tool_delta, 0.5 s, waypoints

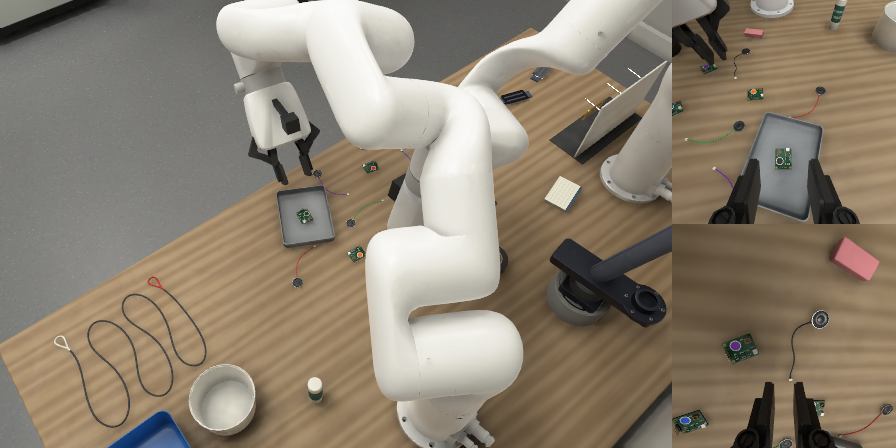R 130 826 514, -14 98 -12, -74 -18 -65, 16. L -73 783 648, 31 71 -63, -90 0 -44, 40. Camera 1696, 1 83 56, 100 -1 0

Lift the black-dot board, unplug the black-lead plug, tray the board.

R496466481501501500500 L504499482500501500500
